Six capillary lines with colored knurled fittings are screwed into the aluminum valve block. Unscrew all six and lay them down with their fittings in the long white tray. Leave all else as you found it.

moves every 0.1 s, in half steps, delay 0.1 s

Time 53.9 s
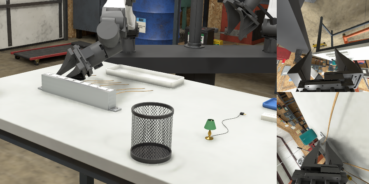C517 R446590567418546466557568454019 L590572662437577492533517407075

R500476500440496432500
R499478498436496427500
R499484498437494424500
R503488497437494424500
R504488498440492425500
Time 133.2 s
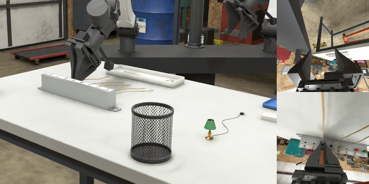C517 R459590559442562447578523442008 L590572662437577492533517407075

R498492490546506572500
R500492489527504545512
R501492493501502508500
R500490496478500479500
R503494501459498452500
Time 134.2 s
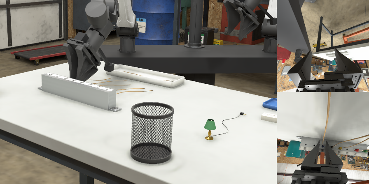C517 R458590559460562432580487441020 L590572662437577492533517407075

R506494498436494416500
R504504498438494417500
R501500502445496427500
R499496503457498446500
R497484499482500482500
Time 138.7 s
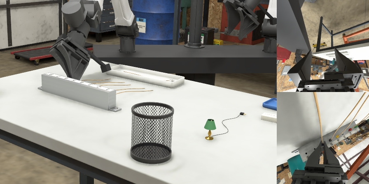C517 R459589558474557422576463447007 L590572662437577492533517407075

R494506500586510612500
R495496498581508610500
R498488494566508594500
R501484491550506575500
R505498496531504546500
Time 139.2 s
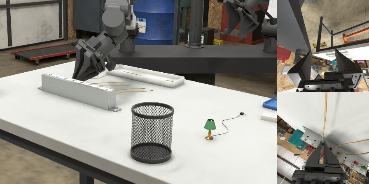C517 R458589558427554458568551447007 L590572662437577492533517407075

R505512502518502523500
R505516502508500510500
R502510499
hold
hold
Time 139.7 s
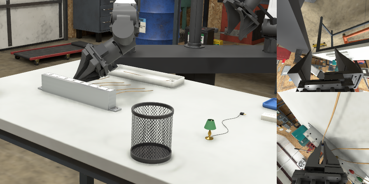C517 R458590559422550462563561451007 L590572662437577492533517407075

hold
hold
hold
hold
hold
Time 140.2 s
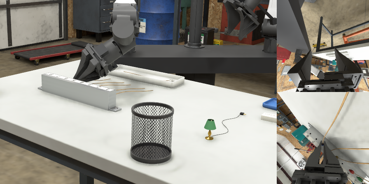C517 R459590559422550462563561451007 L590572662437577492533517407075

hold
hold
hold
R498498501489500489512
R496488502476500473500
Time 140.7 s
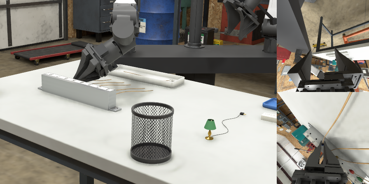C517 R458590559422550462563560450016 L590572662437577492533517407075

R502488504462498453500
R500484504452498440500
R497478499443498433500
R498474496439498430500
R502474495437496429500
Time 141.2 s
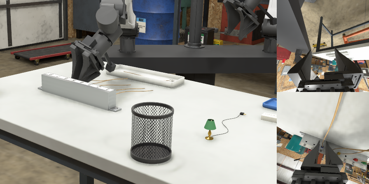C517 R458590560447563443579513440019 L590572662437577492533517407075

R502474495439494430500
R502474495439494430500
R502476495441494429500
R500494500443496428500
R499510503448496430500
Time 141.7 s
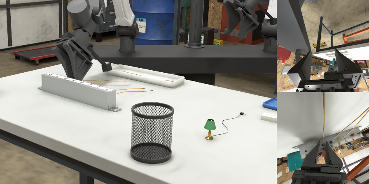C517 R459589558482553417570448451019 L590572662437577492533517407075

R498508505457498442500
R499504503468498457500
R498510505483498474500
R499520509494500485480
R501524508501500493500
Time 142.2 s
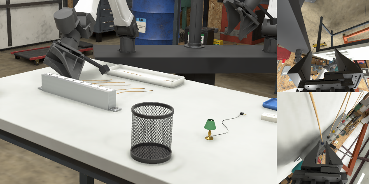C517 R459587558496535406553421468013 L590572662437577492533517407075

hold
hold
hold
hold
hold
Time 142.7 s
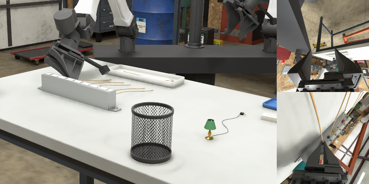C517 R459588559496535406552421468008 L590572662437577492533517407075

hold
hold
R498500496518502523500
R495484489534504551500
R489496494557508576500
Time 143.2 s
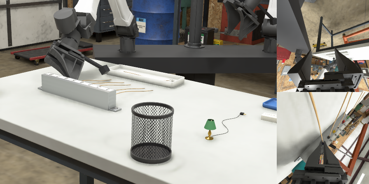C517 R459587558492542409560430462008 L590572662437577492533517407075

R490512497572508592500
R493514503577508600500
R494514507579508604500
R495510509579508604500
R497506508575508601500
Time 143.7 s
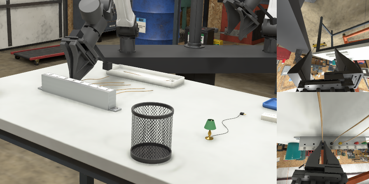C517 R459589558450562439580507441008 L590572662437577492533517407075

R499502509566508590500
R501498508552506570500
R506494509532504543500
R506488510513504523500
hold
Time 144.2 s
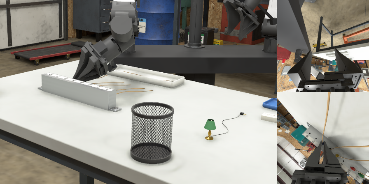C517 R459589558424550459564557449007 L590572662437577492533517407075

hold
hold
hold
hold
hold
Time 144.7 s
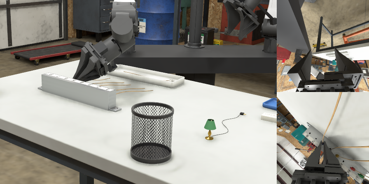C517 R459589558423550459564557448007 L590572662437577492533517407075

hold
hold
hold
hold
hold
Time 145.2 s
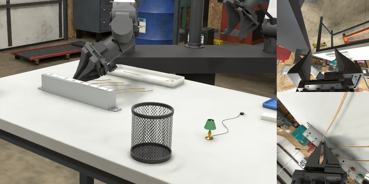C517 R459589558423550459564557448007 L590572662437577492533517407075

R500488511498502494512
R497488510489502479500
R497492508473500459500
R498492505457498442500
R493490505447498433500
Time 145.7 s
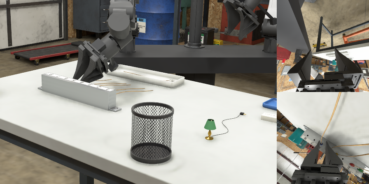C517 R459590559434559453574537444019 L590572662437577492533517407075

R494484500442498431500
R497482499439496430500
R502478495437494430500
R503476497439494430500
R503476497441494429500
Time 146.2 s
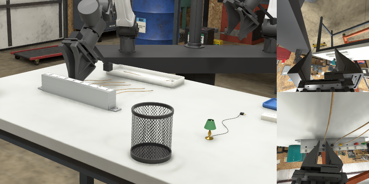C517 R459589559468560426578473444019 L590572662437577492533517407075

R503494501443496428500
R500510504448496430500
R500508506457496442500
R497504503469498456500
R498512505483498474500
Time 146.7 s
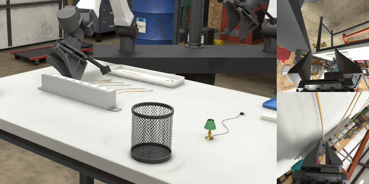C517 R459588559494538408556425465019 L590572662437577492533517407075

R499520509494500485480
R501526508501500493500
hold
R499524507
hold
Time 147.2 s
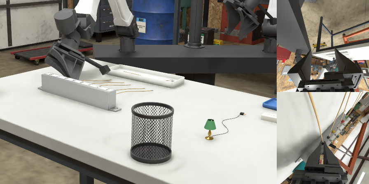C517 R459588559496535406552421468007 L590572662437577492533517407075

hold
R497500497518502523500
R494484491534504551500
R490498496558508578500
R489514500572508592500
R491516504577508600500
